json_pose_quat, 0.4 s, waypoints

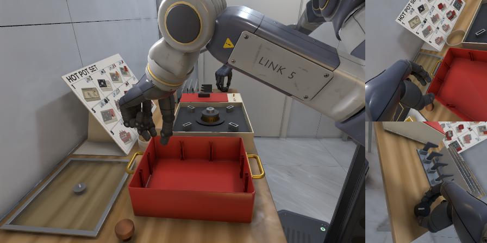R 504 -445 20, 0 0 -100, 42 91 0, 30, tips 15 24 124, 24 70 126, 6 69 125, -10 40 64, -21 39 57. L 383 430 193, 0 0 -100, -97 26 0, 24, tips 15 -27 124, 24 -66 125, 7 -66 125, -10 -40 66, -21 -39 60. Base. Camera 161 735 399, 42 -80 -43, -89 -45 -5
{"right": {"position": [0.504, -0.445, 0.020], "rotation": [0.002, -0.213, -0.977, 0.000], "gripper": 0.030, "thumb": [0.015, 0.024, 0.124], "index": [0.024, 0.070, 0.126], "middle": [0.006, 0.069, 0.125], "ring": [-0.010, 0.040, 0.064], "little": [-0.021, 0.039, 0.057]}, "left": {"position": [0.383, 0.430, 0.193], "rotation": [0.000, -0.609, 0.794, 0.000], "gripper": 0.024, "thumb": [0.015, -0.027, 0.124], "index": [0.024, -0.066, 0.125], "middle": [0.007, -0.066, 0.125], "ring": [-0.010, -0.040, 0.066], "little": [-0.021, -0.039, 0.060]}, "base": [0.000, 0.000, 0.000]}

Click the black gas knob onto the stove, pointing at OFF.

{"right": {"position": [0.504, -0.445, 0.021], "rotation": [-0.003, -0.213, -0.977, 0.000], "gripper": 0.015, "thumb": [0.018, 0.051, 0.115], "index": [0.022, 0.055, 0.121], "middle": [0.006, 0.057, 0.120], "ring": [-0.010, 0.040, 0.061], "little": [-0.021, 0.039, 0.054]}}
